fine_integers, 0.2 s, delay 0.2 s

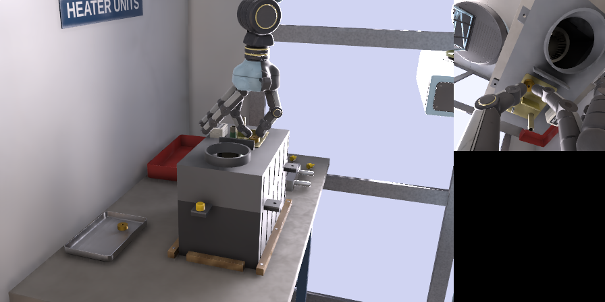R 552 113 283, 1 -1 -100, 90 44 0, 8, tips 0 -17 176, 30 125 157, 0 15 178, -30 123 158. Base. Camera 276 1221 651, 28 -89 -35, -95 -30 2
55212,11322,28347,16571,26596,-28,822,0,-1688,17563,3034,12473,15693,0,1464,17808,-3035,12320,15842,0,0,0

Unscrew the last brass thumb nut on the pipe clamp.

55205,11393,27724,7347,30414,-113,864,0,-1727,17576,3034,12574,15658,0,1425,17794,-3034,12515,15702,13,1,1
